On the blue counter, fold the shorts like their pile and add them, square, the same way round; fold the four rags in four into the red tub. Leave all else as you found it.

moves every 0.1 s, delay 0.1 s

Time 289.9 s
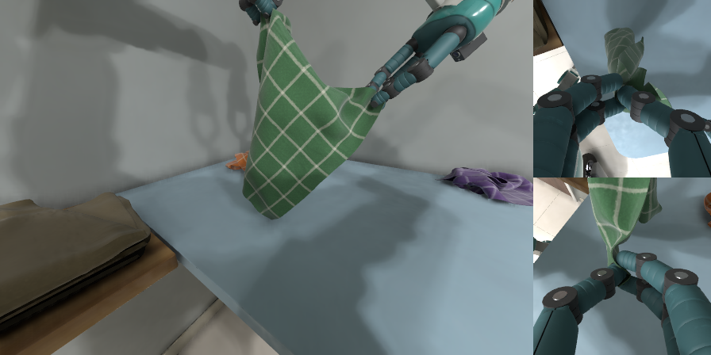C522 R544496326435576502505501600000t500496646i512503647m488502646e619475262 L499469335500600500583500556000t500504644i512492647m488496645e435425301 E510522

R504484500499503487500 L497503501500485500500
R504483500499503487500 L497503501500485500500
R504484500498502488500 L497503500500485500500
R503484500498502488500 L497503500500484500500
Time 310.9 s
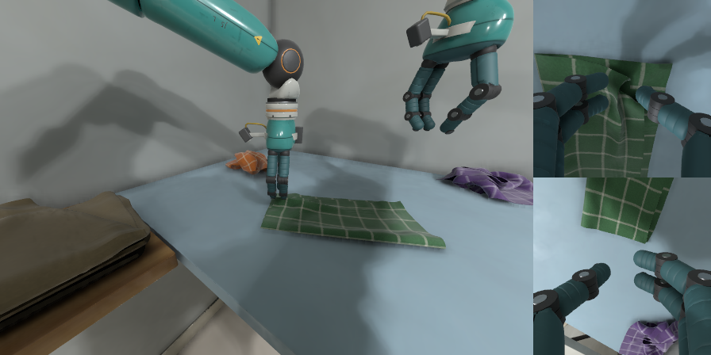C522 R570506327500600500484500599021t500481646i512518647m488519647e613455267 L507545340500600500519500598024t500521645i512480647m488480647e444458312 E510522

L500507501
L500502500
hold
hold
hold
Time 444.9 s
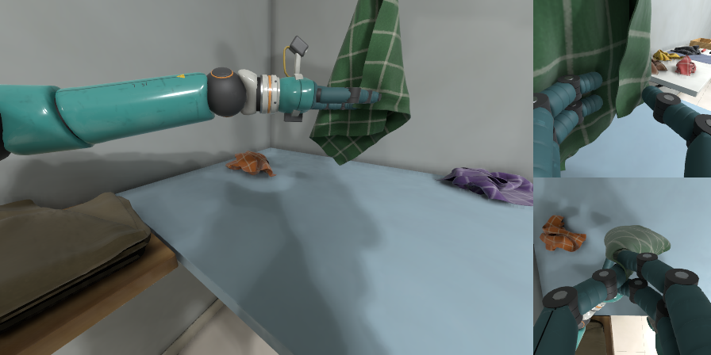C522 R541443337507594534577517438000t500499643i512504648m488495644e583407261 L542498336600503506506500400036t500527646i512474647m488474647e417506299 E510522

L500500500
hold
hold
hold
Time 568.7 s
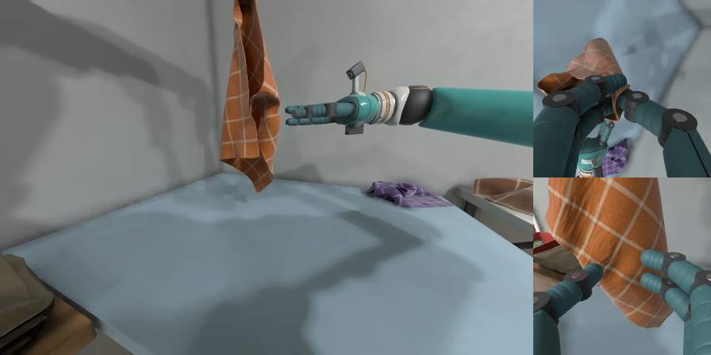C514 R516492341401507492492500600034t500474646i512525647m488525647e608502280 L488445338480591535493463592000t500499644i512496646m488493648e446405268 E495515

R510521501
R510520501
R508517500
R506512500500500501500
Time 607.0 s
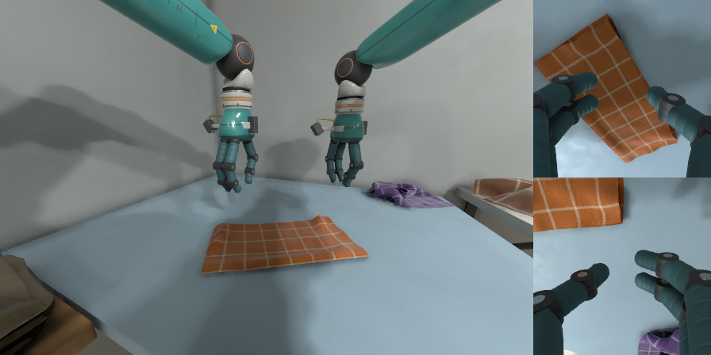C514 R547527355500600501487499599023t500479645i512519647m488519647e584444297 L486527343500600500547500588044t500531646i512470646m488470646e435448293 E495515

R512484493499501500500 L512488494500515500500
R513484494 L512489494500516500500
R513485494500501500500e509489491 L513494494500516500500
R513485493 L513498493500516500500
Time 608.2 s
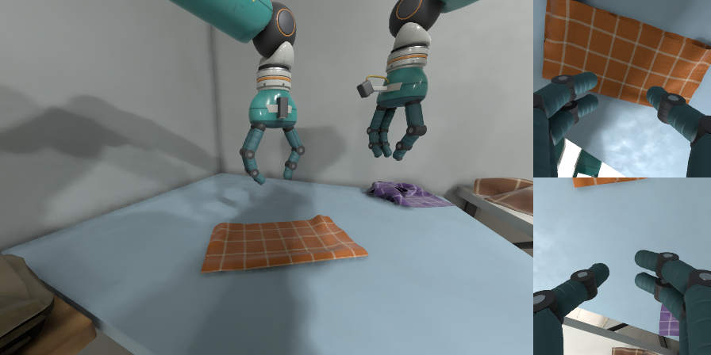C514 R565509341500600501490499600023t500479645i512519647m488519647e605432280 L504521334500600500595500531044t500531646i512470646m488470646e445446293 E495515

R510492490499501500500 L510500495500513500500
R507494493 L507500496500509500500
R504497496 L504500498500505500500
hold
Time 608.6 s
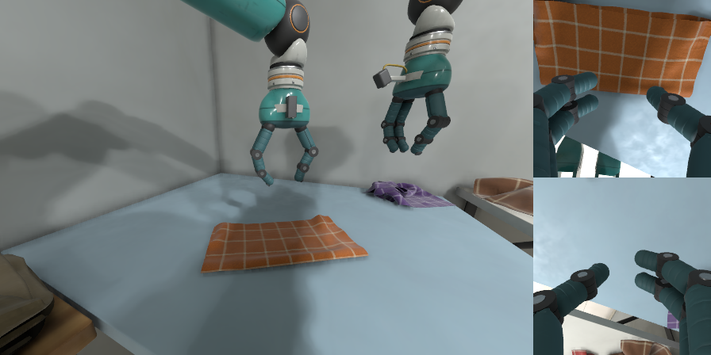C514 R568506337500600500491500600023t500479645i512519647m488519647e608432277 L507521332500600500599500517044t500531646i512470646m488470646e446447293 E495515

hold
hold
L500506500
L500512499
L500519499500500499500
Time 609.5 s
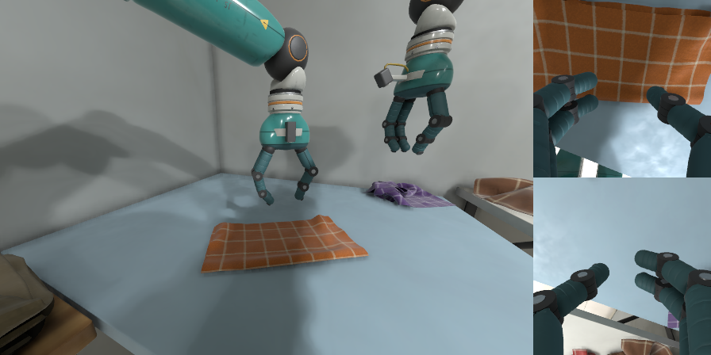C514 R569506337500600500491500600023t500479645i512519647m488519647e608432276 L508532332500600500599500515044t500531646i512470646m488470646e447452294 E495515

L500527498500501500500
L500526499
L500525500
L501521500
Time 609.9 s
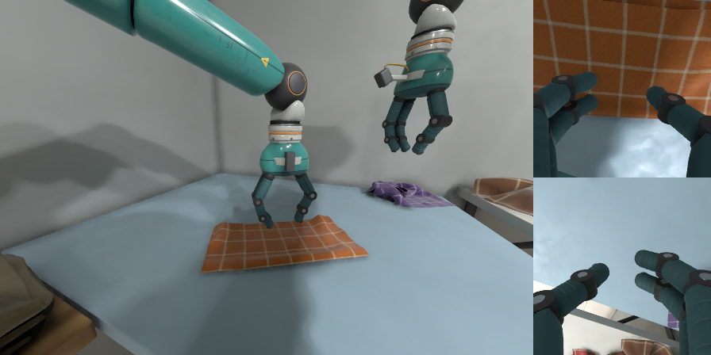C514 R569506337500600500491500600023t500479645i512519647m488519647e608432276 L508544331500600499599500514044t500531646i512470646m488470646e447459295 E495515

L500515500
L500507500
hold
hold
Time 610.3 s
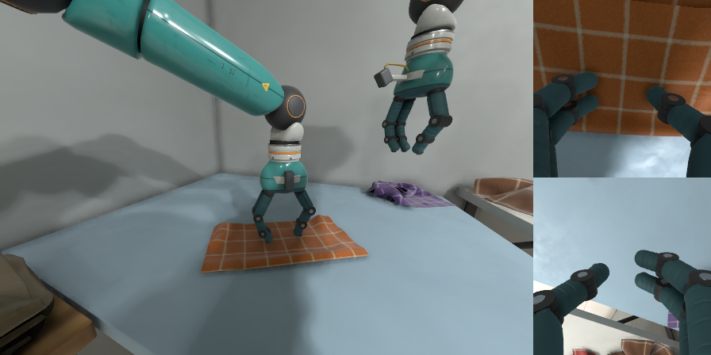C514 R569506337500600500491500600023t500479645i512519647m488519647e608432276 L508550331500600499599500514044t500531646i512470646m488470646e448464295 E495515

L500500500
hold
L500502500
L500503500
L500504500
L500504500
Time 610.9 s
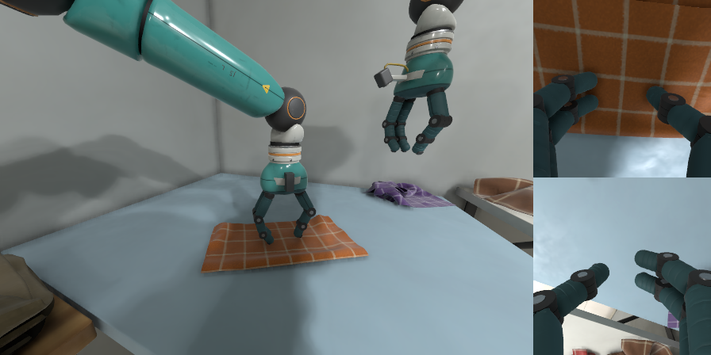C514 R569506337500600500491500600023t500479645i512519647m488519647e608432276 L508551331500600500599500514044t500531646i512470646m488470646e449464295 E495515

L500504500
L500504500
L500504500
L500504500
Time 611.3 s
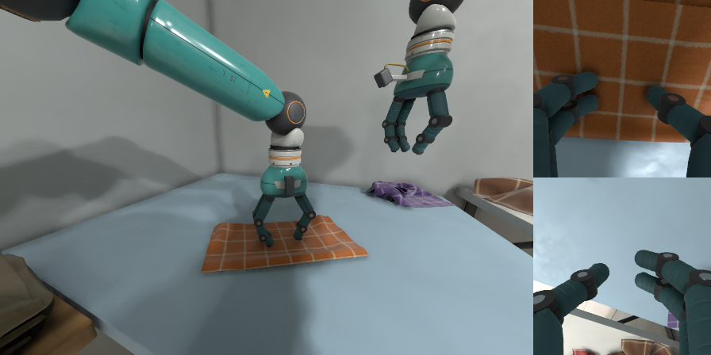C514 R569506337500600500491500600023t500479645i512519647m488519647e608432276 L508553331500600500599500514044t500531646i512470646m488470646e449465295 E495515

hold
L499504500m500500501
hold
L500504500
Lt500496500i500503501m500503501
L500504500500500499500t500495500i500504501m500504501
Lt500495500m500505500
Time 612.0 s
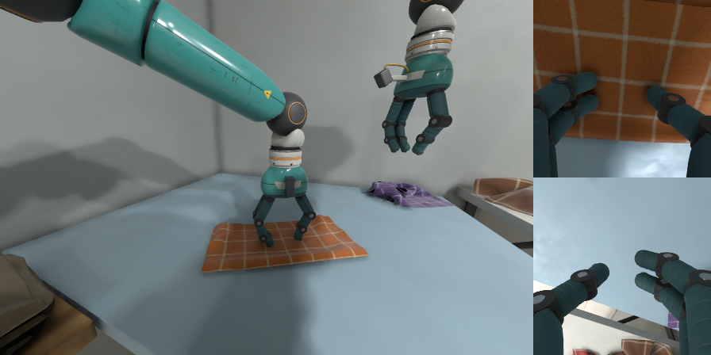C514 R569506337500600500491500600023t500479645i512519647m488519647e608432276 L508553331500600500599500514044t500531645i512470646m488470646e449465296 E495515

L500504500t500495500i500505500m500505500
Lt500495500i500505500m500505500
Lt500495500i500505500m500505500
Lt500495500i500505500m500505500
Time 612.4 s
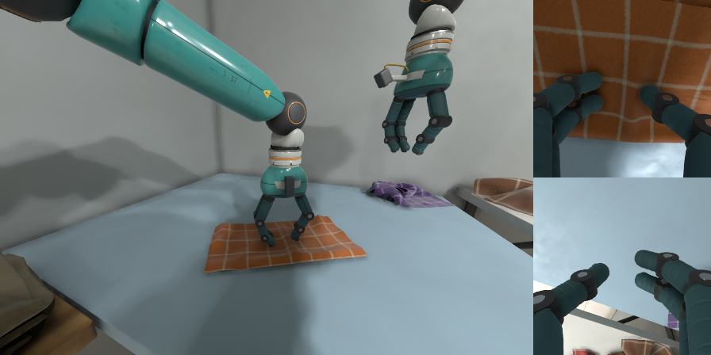C514 R569506337500600500491500600023t500479645i512519647m488519647e608432276 L508553331500600500599500514033t500525645i512474646m488475646e449465296 E495515

Lt500495500i500504500m500504500
Lt500495500i500504500m500504500
Lt500495500i500504500m500504500
Lt500495500i500504500m500504500
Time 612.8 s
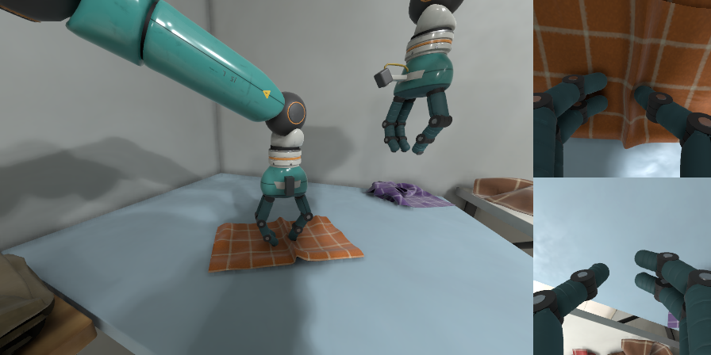C514 R569506337500600500491500600023t500479645i512519647m488519647e608432276 L508553331500600500599500514023t500519645i512479646m488480646e449465296 E495515

Lt500495500i500504500m500504500
Lt500496500i500504500m500504500
Lt500496500i500504500m500504500
Lt500495500i500504500m500504500
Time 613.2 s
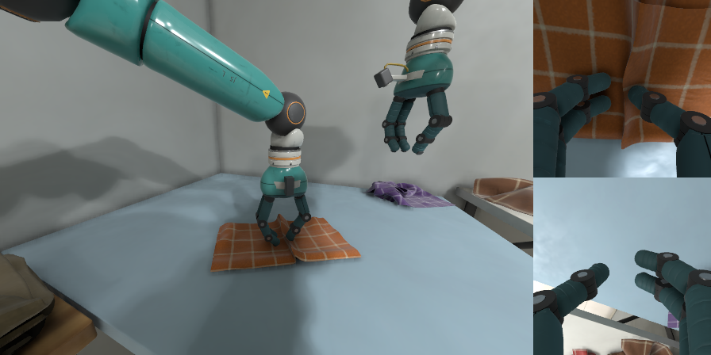C514 R569506337500600500491500600023t500479645i512519647m488519647e608432276 L508553331500600500599499514015t500514645i512482646m488482646e449465296 E495515

Lt500495500i500505500m500505500
Lt500500499m500502500
Lt500501499i500505500m500501499
Li500505500
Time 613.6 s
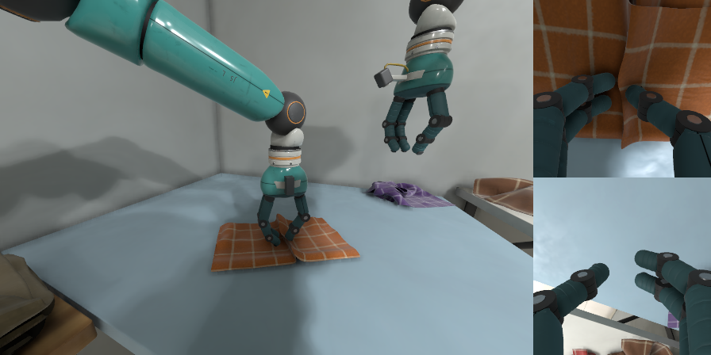C514 R569506337500600500491500600023t500479645i512519647m488519647e608432276 L508553331501600500599499514011t500513646i512487646m488483647e449465296 E495515

Li500505500
Li500505500m500499500
Lt500501500i500505500
Li500505500
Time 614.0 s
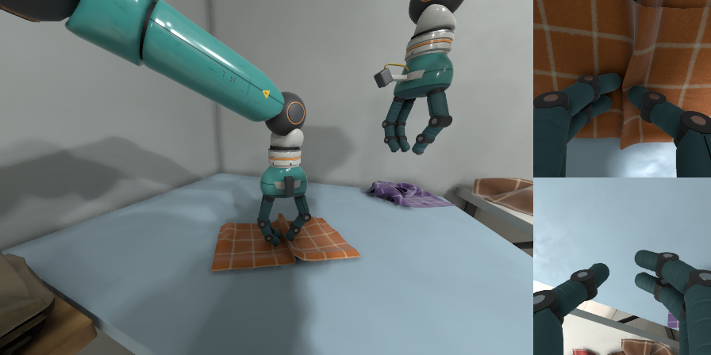C514 R569506337500600500491500600023t500479645i512519647m488519647e608432276 L508553331501600500599499514010t500514645i512491646m488483646e449465296 E495515

Li500505500
Li500502500
Lt500490496i500507497m500507498
Lt500479490i500515492m500515494
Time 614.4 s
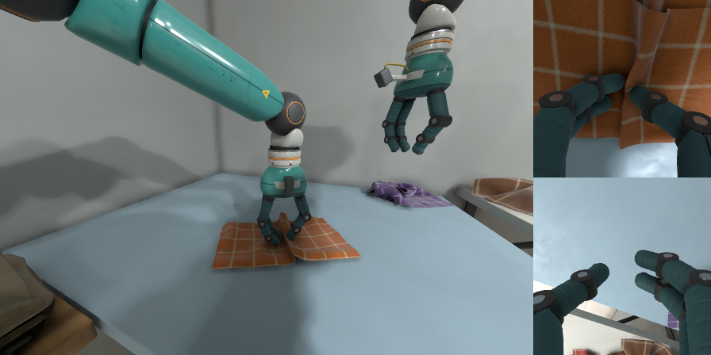C514 R569506337500600500491500600023t500479645i512519647m488519647e608432276 L508553331501600500599499514010t500515645i512494647m488483646e449465296 E495515

L500504499t500472484i500521488m500521491
Lt500476486
L499504499
Li500521489m500512495
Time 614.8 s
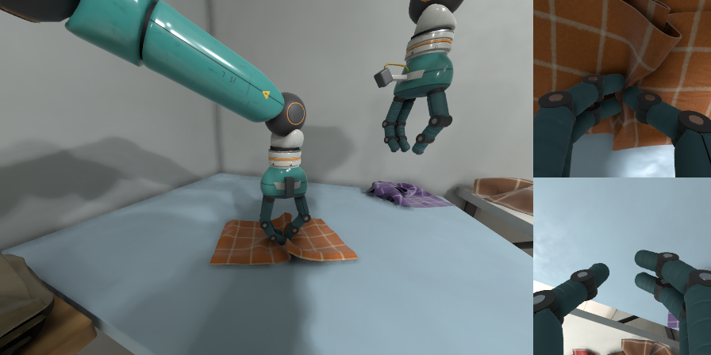C514 R569506337500600500491500600023t500479645i512519647m488519647e608432276 L508553331501600500599499514000t500509643i512494645m488493643e449465296 E495515

Lm500511495
hold
hold
L499505500
hold
L499504499
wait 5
L499505499
hold
hold
hold
L499502500t500481489i500518491m500509496
L499503499t500495497i500503497m500498500
L498503499t500511502i500487501m500486503
R500500500 Lt500517503i500481502m500482504
L498501499t500520503i500479502m500483503
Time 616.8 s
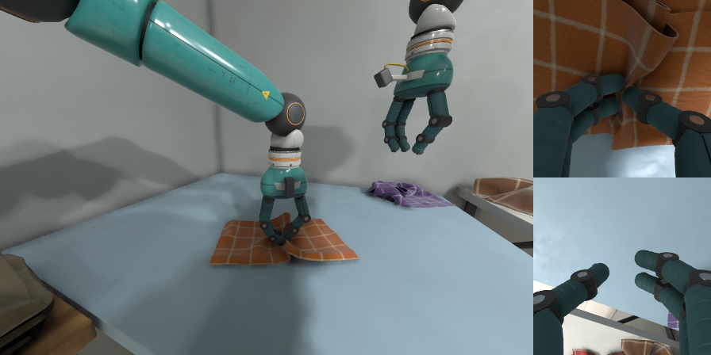C514 R569506337500600500491500600023t500479645i512519647m488519647e608432276 L508553331501600500599499514001t500509642i512493644m488490644e449465296 E495515

L498501499499500501500t500516502i500480502m500487502
L498502499t500511501i500485501m500490502
L498502499i500489501
Lt500498499i500501500m500501500
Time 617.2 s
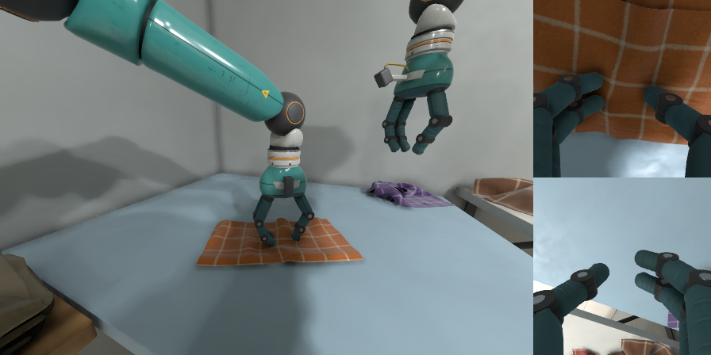C514 R569506337500600500491500600023t500479645i512519647m488519647e608432276 L507553331500600500599500514039t500530645i512473646m488475646e449465296 E495515

Lt500486497i500511498m500509498
L499502500t500476493i500520496m500517496
L500501500500501500500t500472489i500523493m500521493
Lt500482493i500516495m500515495
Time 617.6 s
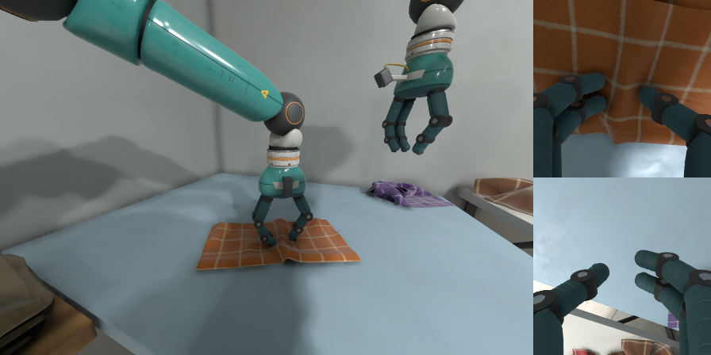C514 R569506337500600500491500600023t500479645i512519647m488519647e608432276 L507553331500600499599500514022t500519643i512480645m488481645e448465296 E495515

L500500500500500500500t500515506i500489504m500488504
Lt500525509i500482506m500480506
Lt500523508i500483505
Lt500509502m500492501
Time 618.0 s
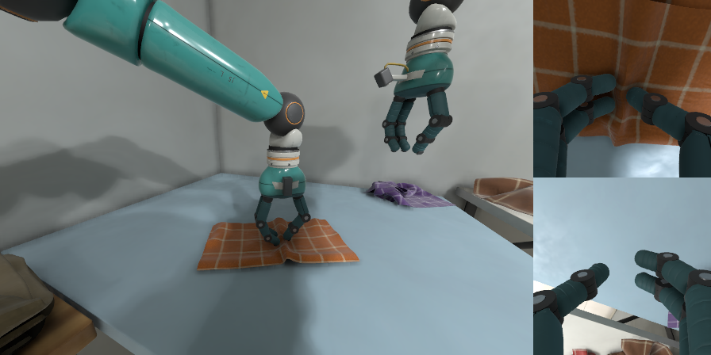C514 R569506337500600500491500600023t500479645i512519647m488519647e608432276 L507553331500600500599500514019t500518644i512482645m488482645e448465296 E495515

Li500495501m500495501
L499500499i500496501
L498497499i500496501
L497495500
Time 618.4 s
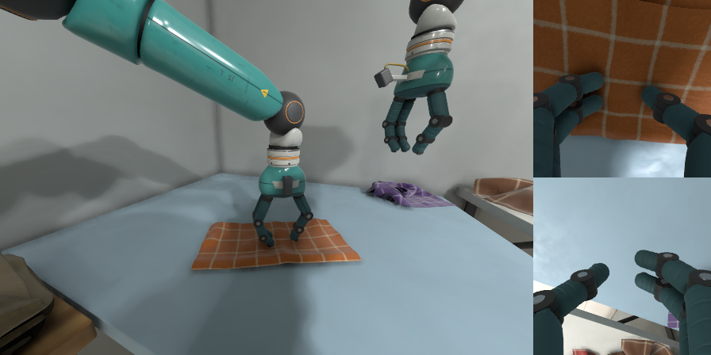C514 R569506337500600500491500600023t500479645i512519647m488519647e608432276 L507552331500600499599500514035t500527646i512475647m488474647e448465296 E495515

L497494500t500499500i500500499m500501500
L497496500i500501500
L496497500i500502500
L497499500
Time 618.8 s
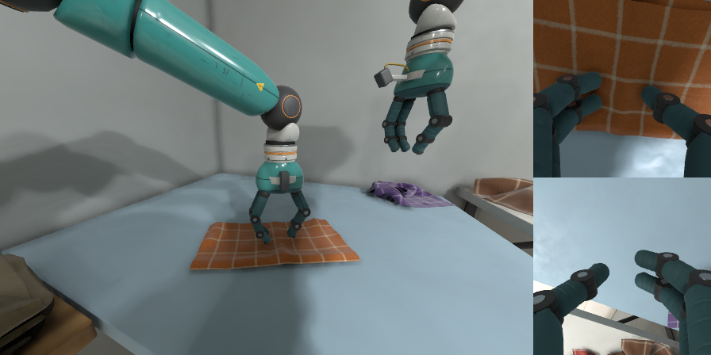C514 R569506337500600500491500600023t500479645i512519647m488519647e608432276 L505550331500600500599500514035t500526646i512474647m488474647e447463296 E495515

hold
hold
L500500500
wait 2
L499500500501501500500t500506500i500494500m500495500
L498501500
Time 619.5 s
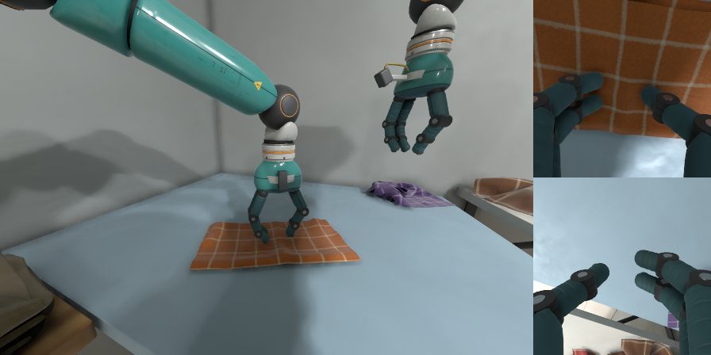C514 R569506337500600500491500600023t500479645i512519647m488519647e608432276 L505550331500600499599500514035t500526646i512475647m488474647e446463296 E495515

L497501499500502500500
L497501499500503500500
hold
L498501500500502500500
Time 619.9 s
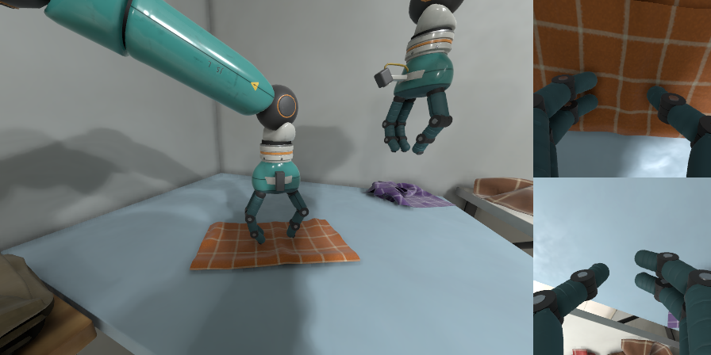C514 R569506337500600500491500600023t500479645i512519647m488519647e608432276 L504550330500600500599500511045t500532646i512469647m488469647e445462296 E495515

L497501499500502500500
L498501499500502500500
L499500500
hold
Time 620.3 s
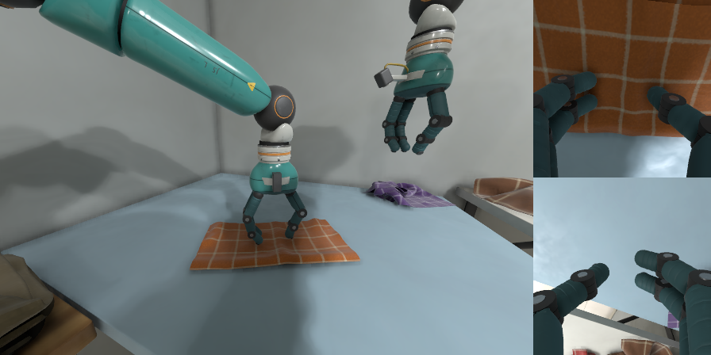C514 R569506337500600500491500600023t500479645i512519647m488519647e608432276 L503551330500600500600500508046t500532646i512469647m488469647e444462296 E495515

hold
L500501500
L500503500
L500505500
L500505500
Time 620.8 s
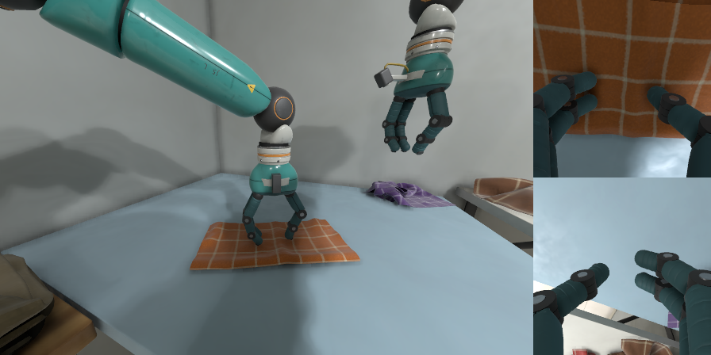C514 R569506337500600500491500600023t500479645i512519647m488519647e608432276 L503551330500600500600500507046t500532646i512469647m488469647e444463296 E495515

L500505500
L500505500
L500506500
hold
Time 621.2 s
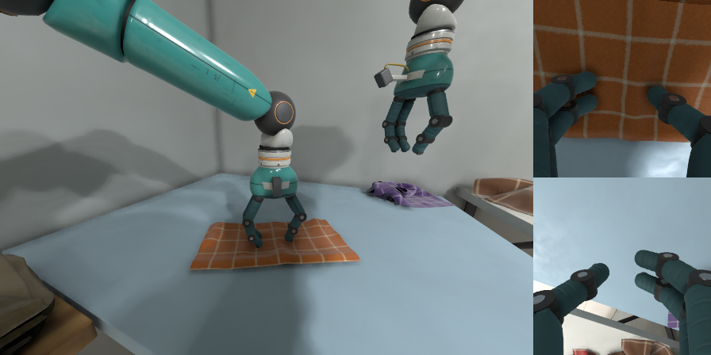C514 R569506337500600500491500600023t500479645i512519647m488519647e608432276 L503553330500600500600500508046t500532646i512469647m488469647e444464296 E495515

hold
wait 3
Lt500495500i500505500m500505500
L500504500
Lt500495500
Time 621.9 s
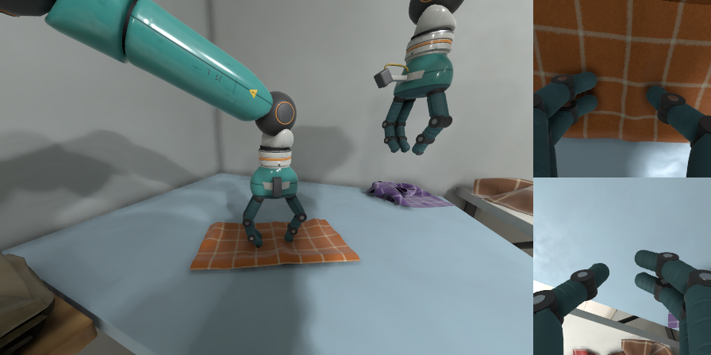C514 R569506337500600500491500600023t500479645i512519647m488519647e608432277 L503553330499600500600501508043t500530646i512470647m488470646e445464296 E495515

Lt500495500i500505500m500505500
L499505499t500495500i500505500
L499505499500500499500t500495500i500505500m500504500
Lt500495500i500505500m500504500
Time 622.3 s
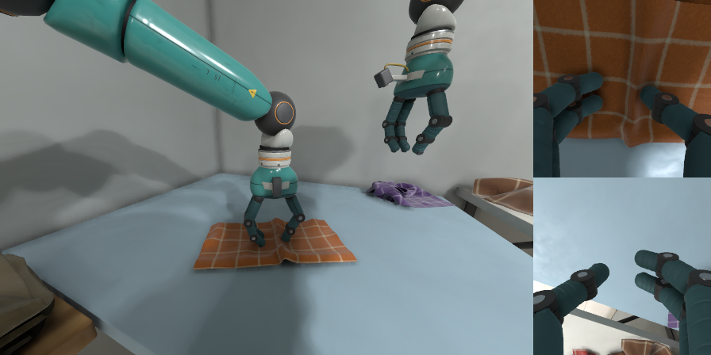C514 R569506337500600500491500600023t500479645i512519647m488519647e608432276 L503553330500600501600500507032t500525646i512475646m488475646e444464296 E495515

Lt500495500i500504500m500504500
Lt500495500i500504500
Lt500495500i500504501m500504501
Lt500495500i500504501
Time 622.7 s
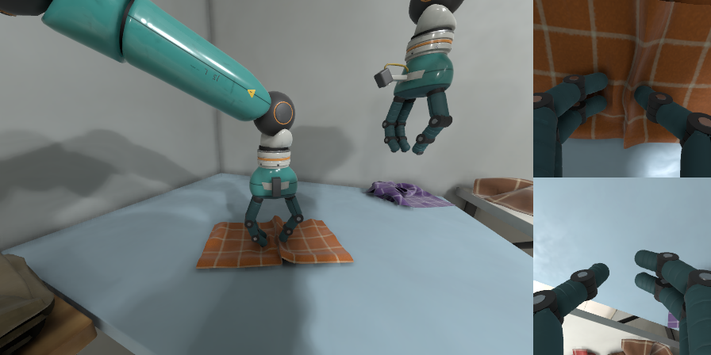C514 R569506337500600500491500600023t500479645i512519647m488519647e608432276 L503553330500600501600500507023t500519645i512480646m488479646e444464296 E495515

Lt500495500i500504500m500504500
Lt500495500i500505500m500504500
Lt500495500i500505500m500504500
Lt500495500
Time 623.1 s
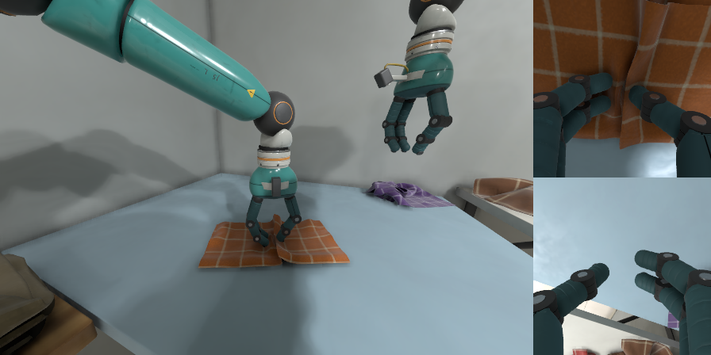C514 R569506337500600500491500600023t500479645i512519647m488519647e608432276 L503553331500600501600500508014t500514645i512484646m488483646e444464296 E495515

Lt500495500i500505500m500504500
Lt500499500i500505500m500504500
Lt500501500i500505500m500504501
Li500505500m500504501
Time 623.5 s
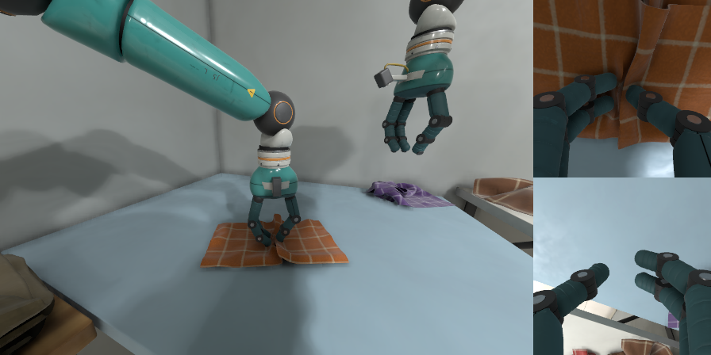C514 R569506337500600500491500600023t500479645i512519647m488519647e608432276 L503553331500600501600499507008t500512646i512488647m488486646e444464296 E495515

Li500505500m500505500
Li500506500m500505500
Li500506500m500505500
Li500506500m500505500
L501505499i500501499m500506499
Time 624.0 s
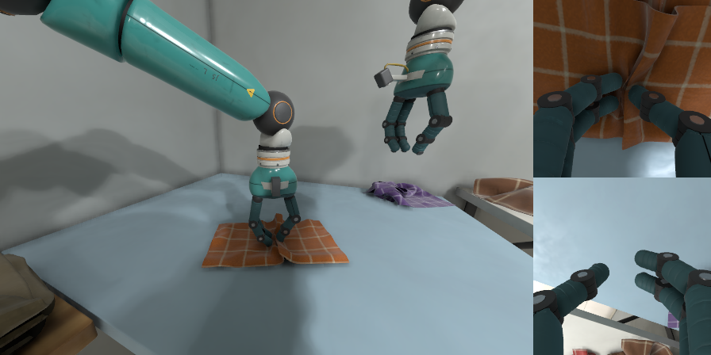C514 R569506337500600500491500600023t500479645i512519647m488519647e608432276 L503553331500600501600500508006t500514646i512492647m488490647e444464296 E495515

Lm500506499
Lm500506499
Lt500493497i500506498m500505498
Lt500482492i500515494m500512494
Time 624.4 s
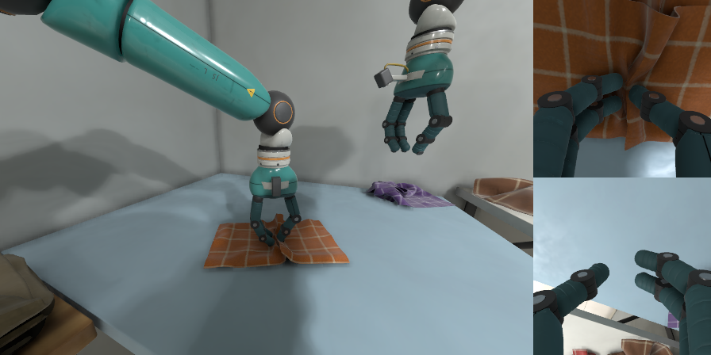C514 R569506337500600500491500600023t500479645i512519647m488519647e608432276 L503552330500600501600500507004t500514646i512493647m488493647e444464296 E495515

Lt500472485i500522489m500520489
Lt500471483i500523488m500521488
hold
L498505499
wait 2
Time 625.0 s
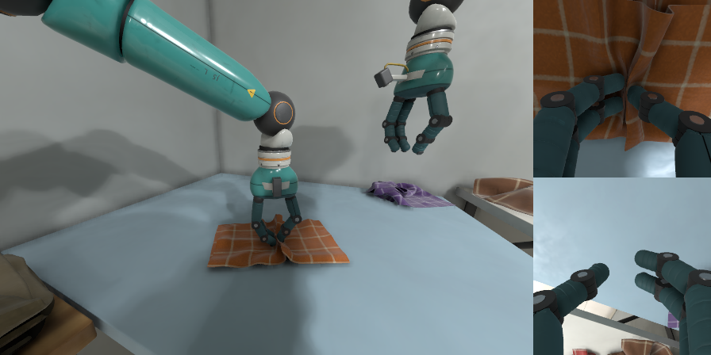C514 R569506337500600500491500600023t500479645i512519647m488519647e608432276 L503553330501600501600499507000t500512645i512495646m488495646e444464296 E495515

L498506499
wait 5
L498505499
hold
hold
hold
hold
L498506500
hold
hold
hold
hold
L499497500
L498491499
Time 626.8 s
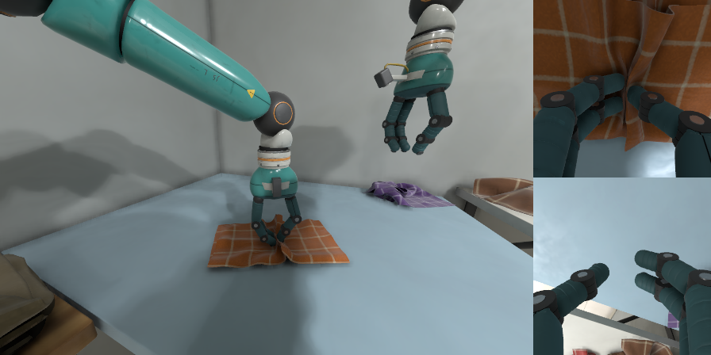C514 R569506337500600500491500600023t500479645i512519647m488519647e608432276 L503553330501600501600499507000t500512645i512495646m488495646e444464296 E495515

L499482499
L500474499499501501500
L500471500
L500471500
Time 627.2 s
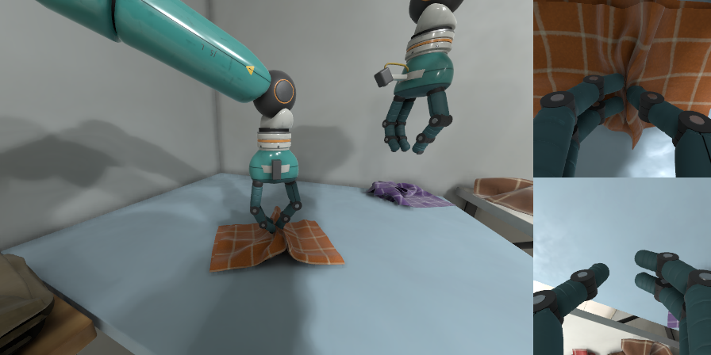C514 R569506337500600500491500600023t500479645i512519647m488519647e608432276 L503544330499600500600501507000t500512645i512494647m488496645e443459295 E495515

L499471500
L499472499
L498472498499500500500
L498471498
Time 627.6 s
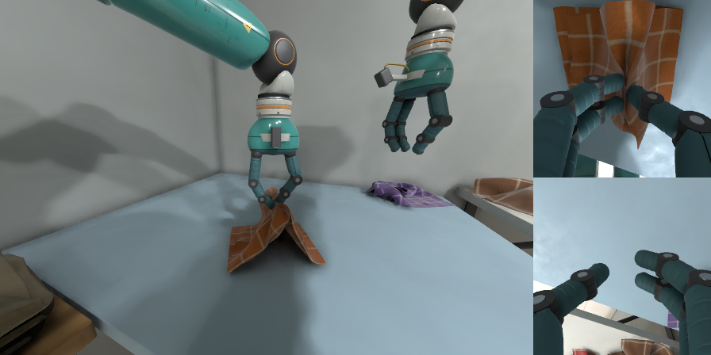C514 R569506337500600500491500600023t500479645i512519647m488519647e608432276 L502531330499600500600501507000t500512645i512494647m488496645e441452294 E495515

L497471499
L498472498
L498472498
L496472498500499500500e495482494
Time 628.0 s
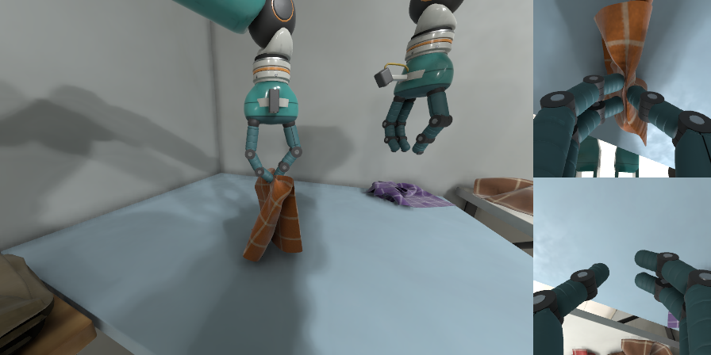C514 R569506337500600500491500600023t500479645i512519647m488519647e608432276 L501518329499600499600501507000t500512645i512494647m488496645e439446293 E495515

L490476494500495500500
L484479491500490500500
L482480490500487500500
L482480489499487500500
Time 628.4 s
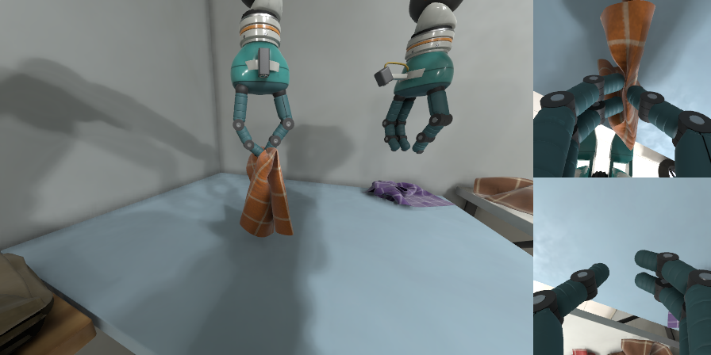C514 R569506337500600500491500600023t500479645i512519647m488519647e608432276 L496507326500600500598500517000t500512645i512494647m488496645e433437290 E495515

L482481489499487501500
L482481489500487501500
L482481489500488500500
L482481490499488500500i500523487
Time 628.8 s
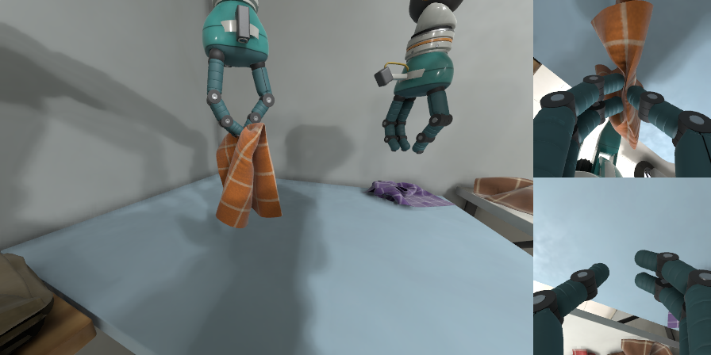C514 R569506337500600500491500600023t500479645i512519647m488519647e608432276 L487497321499600500592501539000t500512645i512494647m488496645e423429284 E495515

L486484492499490500500
L490489494500493500500
L495495497500496500500
hold
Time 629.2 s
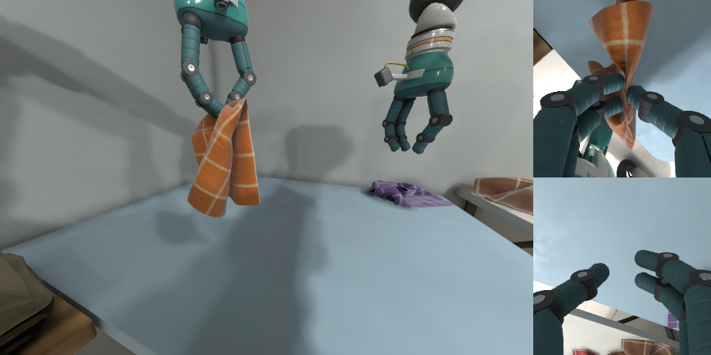C514 R569506337500600500491500600023t500479645i512519647m488519647e608432276 L482492318500600500587500549000t500512645i512494647m488496645e419427281 E495515

hold
hold
hold
hold
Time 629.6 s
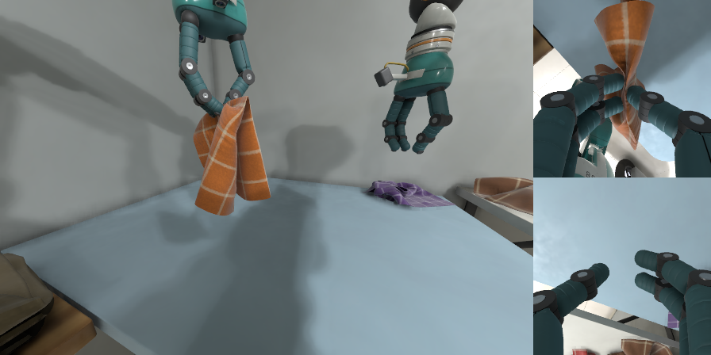C514 R569506337500600500491500600023t500479645i512519647m488519647e608432276 L482492318500600499587501549000t500512645i512494647m488496645e418426281 E495515

hold
hold
hold
hold
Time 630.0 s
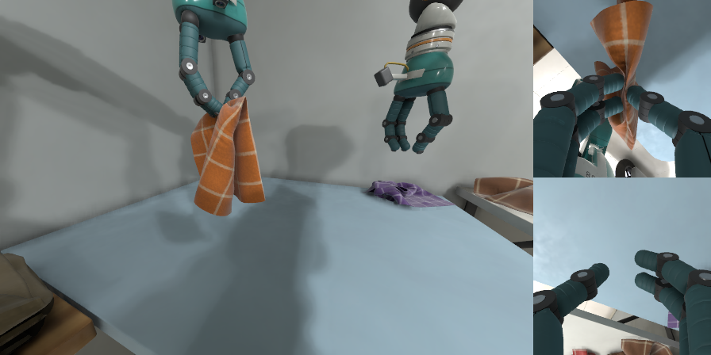C514 R569506337500600500491500600023t500479645i512519647m488519647e608432276 L482492318500600499587501549000t500512645i512494647m488496645e418426281 E495515

hold
hold
hold
hold
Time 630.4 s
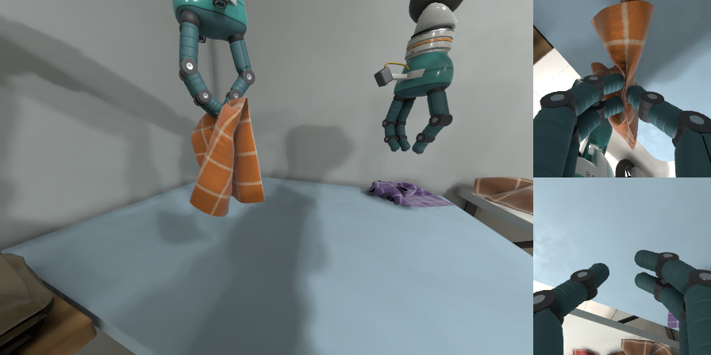C514 R569506337500600500491500600023t500479645i512519647m488519647e608432276 L482492318500600499587501549000t500512645i512494647m488496645e418426281 E495515

hold
hold
hold
hold
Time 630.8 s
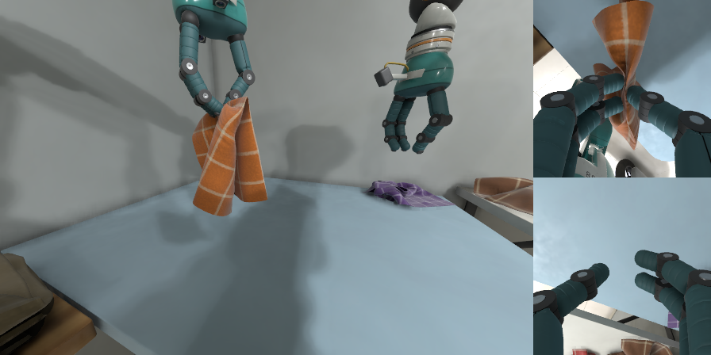C514 R569506337500600500491500600023t500479645i512519647m488519647e608432276 L482492318500600499587501549000t500512645i512494647m488496645e418426281 E495515

hold
hold
hold
B500500506
